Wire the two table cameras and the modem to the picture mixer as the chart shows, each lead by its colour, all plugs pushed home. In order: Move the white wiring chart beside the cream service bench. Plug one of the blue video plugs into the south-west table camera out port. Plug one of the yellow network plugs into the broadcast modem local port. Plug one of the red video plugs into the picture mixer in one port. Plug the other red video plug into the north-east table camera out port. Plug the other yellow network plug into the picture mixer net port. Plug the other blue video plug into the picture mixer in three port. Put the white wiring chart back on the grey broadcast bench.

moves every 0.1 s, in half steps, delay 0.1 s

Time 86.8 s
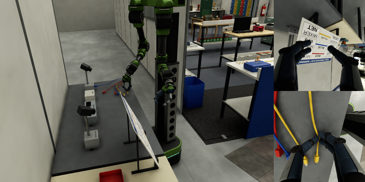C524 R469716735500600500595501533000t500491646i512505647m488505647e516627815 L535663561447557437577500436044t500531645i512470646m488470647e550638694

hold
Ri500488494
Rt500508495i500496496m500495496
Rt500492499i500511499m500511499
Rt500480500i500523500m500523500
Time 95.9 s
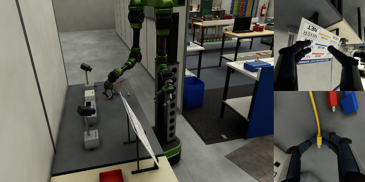C524 R429716696500600500598500482014t500483645i512515646m488514646e493639763 L535663561448557437577500436044t500531645i512470646m488470647e550638693

Rt500482500i500514501m500514501
Rt500483500m500511501
Rt500489500
R502496502t500500501i500503500m500504500
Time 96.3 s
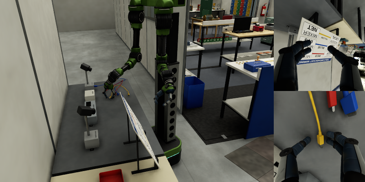C524 R429716696500600500598500482046t500464645i512528646m488527646e493639763 L535663561447557437577500436044t500531645i512470646m488470647e550638693

R502486502498504500500t500505501
R502476502496506502500t500506500i500502500m500502500
R502468502494508502500t500504500
R504466502494506502500i500500501
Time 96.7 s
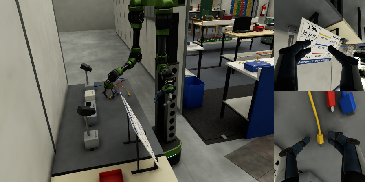C524 R430714696500600499598500479046t500468645i512530646m488530646e493640764 L535663561447557437577500436044t500531645i512470646m488470647e550638694

R502464500494506502500
R502466500496506500500i500499500
R502474500496506500500
R502480502
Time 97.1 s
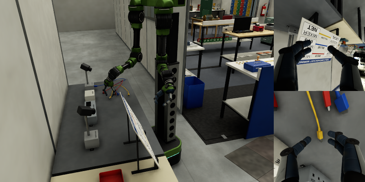C524 R430709696499600496597500476044t500469646i512530647m488530646e494640766 L535663561447557437577500436044t500531645i512470646m488470647e550638694

hold
R502494502500502500500
hold
hold
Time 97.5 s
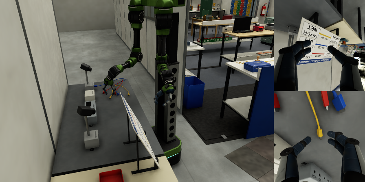C524 R430707696499600495597500474044t500469646i512529647m488530646e495640766 L535663561447557437577500436044t500531645i512470646m488470647e550638694

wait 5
R502498502
hold
hold
R498502504498498490500t500502500i500498500m500499500
R492504506498496480500t500510500i500490500m500490500
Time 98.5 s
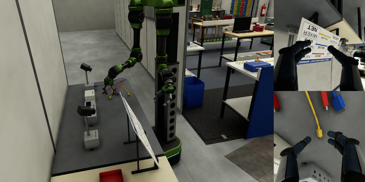C524 R430707696499600495597499474044t500469646i512529647m488530646e494640766 L535663561447557437577500436044t500531645i512470646m488470647e550638694

R488508508497494474500t500512500i500488500m500489500
R488508508497494472500t500512500i500488500m500488500
R488510506497494470500t500505500i500495500m500495500
R490512506497494472500t500504500i500496500m500495500
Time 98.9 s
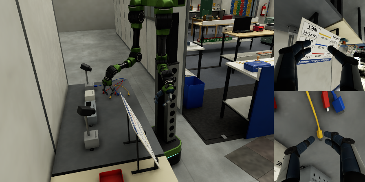C524 R429708697514599494596485477020t500482646i512517647m488519646e491639762 L535663561447557437577500436044t500531645i512470646m488470647e550638694

R490514506497494476500t500502499i500498499m500499499
R494518506498496482500t500507497i500494498m500496498
R496522504t500502500i500499500m500499500
R500524502t500505498i500496499m500496499
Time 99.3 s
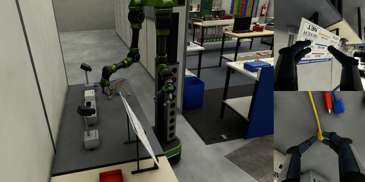C524 R427711697527596494594472480011t500487644i512513646m488515645e487639760 L535663561447557437577500436044t500531645i512470646m488470647e550638694

R502522502t500508497i500493498m500493498
R502518502500500502500t500497501i500502501m500500501
R504510500500500506500
R510508500502500512500i500507503
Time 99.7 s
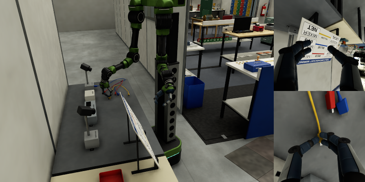C524 R427714698528596494594472480005t500489644i512509644m488512645e487638759 L535663561447557437577500436044t500531645i512470646m488470647e550638694

R514510500502500518500i500507503m500503502
R518512500505500522500i500507504
R520512500505500524500i500506503
R516508498503500526500i500501501
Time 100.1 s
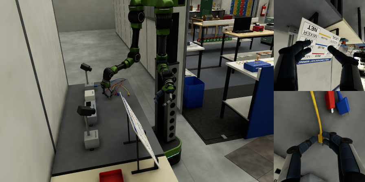C524 R429715697519598495596481480015t500484645i512517648m488516647e490639761 L535663561447557437577500436044t500531645i512470646m488470647e550638694

R516504500503500526500i500498499
R516502500503500524500i500497499m500499500
R516504500500500520500
R514506500498500516500
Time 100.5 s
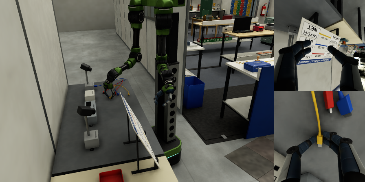C524 R431716697505600497598495480015t500484645i512516647m488516647e494640765 L535663561448557437577500436044t500531645i512470646m488470647e550638694

R512508498
R512508500
R510508500m500499499
hold
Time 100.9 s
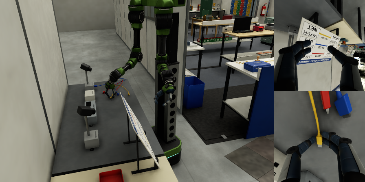C524 R432716697499600496598500480014t500483645i512513646m488515647e495640766 L535663561447557437577500436044t500531645i512470646m488470647e550638694

hold
Rt500503500
Rt500501500i500501501
Rt500504499i500498500m500497500
Rt500509496i500494498m500493498
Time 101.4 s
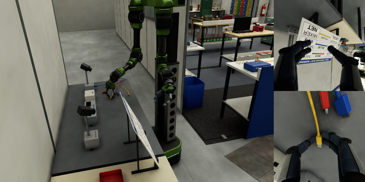C524 R433716696498600497598501480014t500482645i512513646m488514646e495640766 L535663561447557437577500436044t500531645i512470646m488470647e550638694

Rt500516493i500490496m500489496
Rt500517492i500488495m500487494
Rt500516493
R500498502
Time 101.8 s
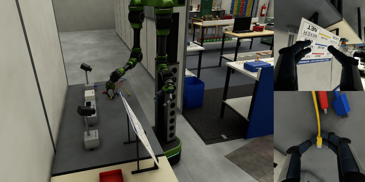C524 R433717696499600496598500480008t500486643i512511645m488512646e495640766 L535663561447557437577500436044t500531645i512470646m488470647e550638693

R500482504
R500466504
R500454502
R502458502
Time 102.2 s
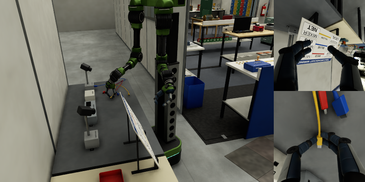C524 R433714697499600496598500480008t500487643i512511645m488512646e495640767 L535663561448557437577500436044t500531645i512470646m488470647e550638693

hold
hold
hold
hold
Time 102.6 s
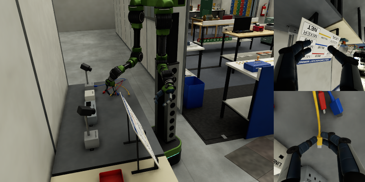C524 R433709697499600496598500480008t500487643i512511645m488512646e496640767 L535663561447557437577500436044t500531645i512470646m488470647e550638693

hold
hold
R494496502500516500500
R488492504502532498500
R482488504502544498500
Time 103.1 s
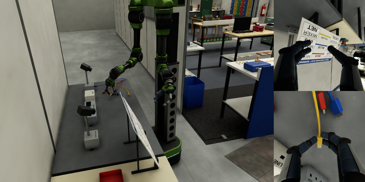C524 R432709697500600497596500473008t500487643i512511645m488512646e495640766 L535663561447557437577500436044t500531645i512470646m488470647e550638693

R482488504502548496500
R482490504502550496500
R482488504504550496500
R482488504504548496500
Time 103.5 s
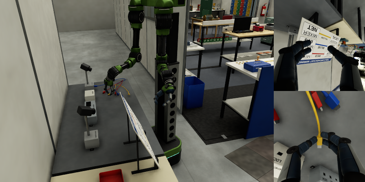C524 R429707697501600498585498448008t500487643i512511645m488512646e491639761 L535663561448557437577500436044t500531645i512470646m488470647e550638694

R480488506504548496500t500512495i500490496m500489496
R478488507504548496500t500509497i500492497m500492497
R474490511502548498500
R462496515502548498500
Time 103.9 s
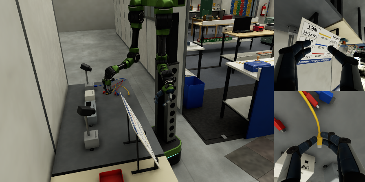C524 R425706698502600499568498426009t500486644i512511645m488513646e486638755 L535663561447557437577500436044t500531645i512470646m488470647e550638694

R447502525502548498500
R427510536500548500500
R413514542500544502500
R421514540500536502500
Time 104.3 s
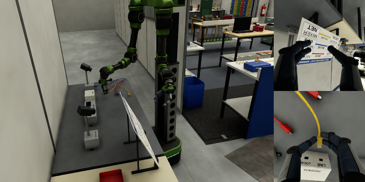C524 R415707703503600499545497411009t500486644i512511645m488513646e479636750 L535663561447557437577500436044t500531645i512470646m488470647e550638694

R439512533500528502500t500512495i500491496m500490496
R464506521t500514494i500489496m500488495
Rt500510496i500492497m500491497
hold
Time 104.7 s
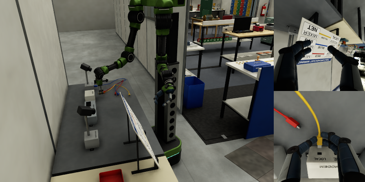C524 R407709706502600498534498406008t500487644i512512645m488513646e474634748 L535663561448557437577500436044t500531645i512470646m488470647e550638694

hold
hold
R500500502
hold
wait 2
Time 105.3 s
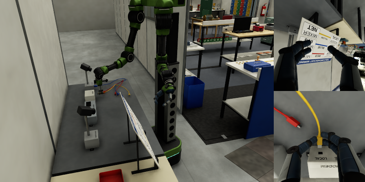C524 R406709707502600498534498406009t500487644i512512646m488513646e474634748 L535663561447557437577500436044t500531645i512470646m488470647e550638694

R496498498500502500500
R492498496
R488498494
R486498494500502502500
R486498494500504502500
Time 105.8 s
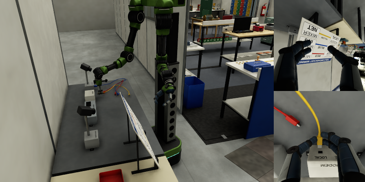C524 R405709706502600498533498406009t500487644i512512645m488513646e472633747 L535663561447557437577500436044t500531645i512470646m488470647e550638694

R486498494
R488496494
R488498496
R490498498
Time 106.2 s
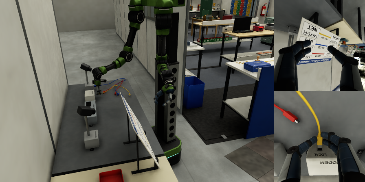C524 R402709705501600498532498405009t500487644i512512645m488513646e470632745 L535663561447557437577500436044t500531645i512470646m488470647e550638694

R490498500
R490498500
R490498500
R492498498
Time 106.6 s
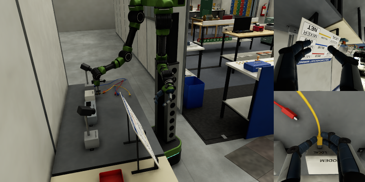C524 R401709704501600499532498405009t500487644i512512646m488513646e468631744 L535663561447557437577500436044t500531645i512470646m488470647e550638694

R490498498t500511496i500491497m500490496
R488498498t500512495i500489496m500489495
R486498498t500514494i500488495m500487495
Rt500515493i500487494m500486494
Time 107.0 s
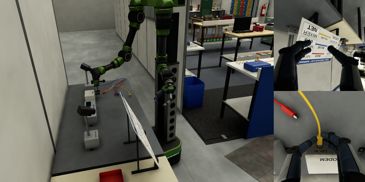C524 R399708704501600499532498405008t500487644i512512646m488513646e467630743 L535663561447557437577500436044t500531645i512470646m488470647e550638694

R492498500
Ri500487495
hold
hold
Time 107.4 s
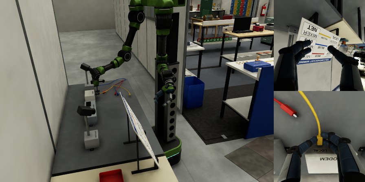C524 R399709704501600499532498405008t500487643i512512646m488513646e466630743 L535663561447557437577500436044t500531645i512470646m488470647e550638694

hold
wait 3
R488498498
R482498496
R478496497
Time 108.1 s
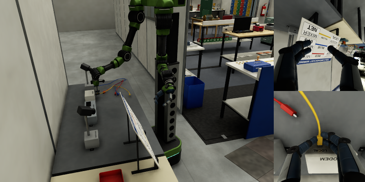C524 R399709704502600499532498405008t500487643i512512646m488513646e466630743 L535663561447557437577500436044t500531645i512470646m488470647e550638693

R474496495
R474498495
R478498497
R480498496
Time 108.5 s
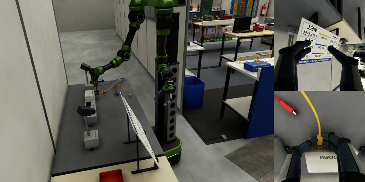C524 R398709704502600499532498405008t500488643i512512646m488513646e464629742 L535663561447557437577500436044t500531645i512470646m488470647e550638694

R484498498
R488498498
R494498500
R500498502
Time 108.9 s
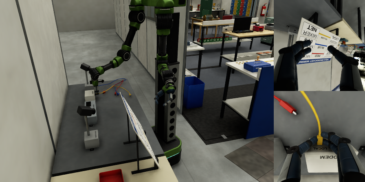C524 R398709704502600499532498405008t500488643i512512646m488513646e465629742 L535663561447557437577500436044t500531645i512470646m488470647e550638694

R506498502
R508498504
hold
Rt500512495i500489495m500488495
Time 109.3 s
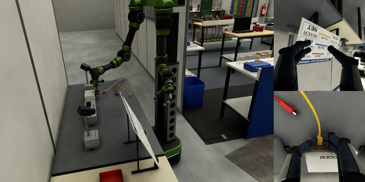C524 R398708704501600498532498405008t500488643i512512646m488513646e466630743 L534663561448557437577500436044t500531645i512470646m488470647e550638694

Rt500509497i500491497m500491497
Rt500511496i500490496m500489496
Rt500513494i500488495m500487495
R504500502t500512495i500490496m500489495
Rt500504498i500497498m500496498
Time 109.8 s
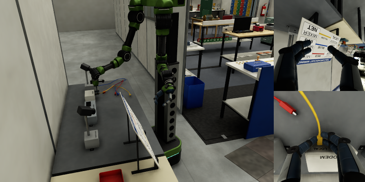C524 R398708704501600498532498405008t500487644i512512646m488513646e466630743 L535663561448557437577500436044t500531645i512470646m488470647e550638694

Rt500496501i500504500m500503500
Rt500493502i500507501m500506500
Rt500493502i500507501
hold
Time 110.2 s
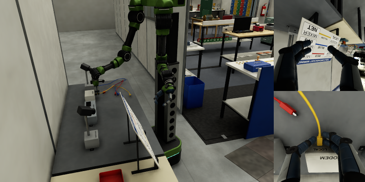C524 R399708704501600499532498405019t500481645i512517646m488518646e467630743 L535663561447557437577500436044t500531645i512470646m488470647e550638694

Rt500499500i500502500
hold
R500498502
hold
R500492502
R502488502
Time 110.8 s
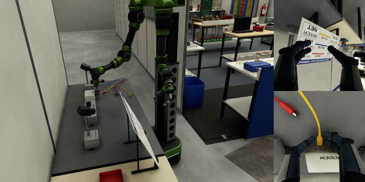C524 R398708704501600498532498405022t500480645i512519646m488519646e466630743 L535663561447557437577500436044t500531645i512470646m488470647e550638694

R506480502
R510472504500500502500
R518464506498500506500
R528460507496500514500
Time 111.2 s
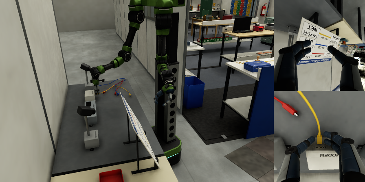C524 R399705704500600498532498405022t500480645i512519646m488519646e469631745 L535663561448557437577500436044t500531645i512470646m488470647e550638694

R540454511495500524500
R552452513493500532500
R562450517491500538500
R566448516491500542500
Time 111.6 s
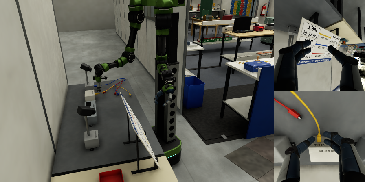C524 R405698705486599495532500405022t500480645i512519646m488519646e481637754 L535663561448557437577500436044t500531645i512470646m488470647e550638694

R556456515491500536500
R534470509495500524500
R516486506
hold
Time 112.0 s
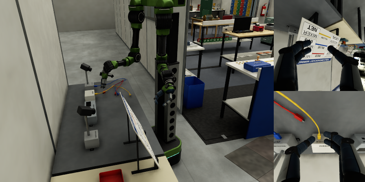C524 R413691707468594491532502405022t500480645i512519646m488519646e491639762 L535663561447557437577500436044t500531645i512470646m488470647e550638694

hold
hold
R500508514504488496500t500495500i500505500m500504500
R499518526510474492500t500489500i500511500m500511500
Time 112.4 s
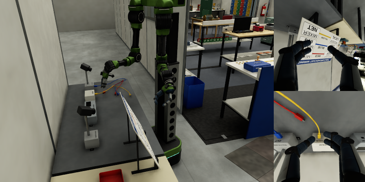C524 R413691707468594491532502405022t500480645i512519646m488519646e491639763 L535663561448557437577500436044t500531645i512470646m488470647e550638694

R497524536514462490500
R495526540514456488500
R495526540514456488500
R495526540512456488500
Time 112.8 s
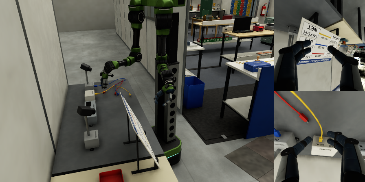C524 R412695712476597492551506414043t500470645i512529647m488529646e493640766 L535663561447557437577500436044t500531645i512470646m488470647e550638694

R497528540512456488500
R497528542510454488500
R495526542510454488500
R495526542508454488500
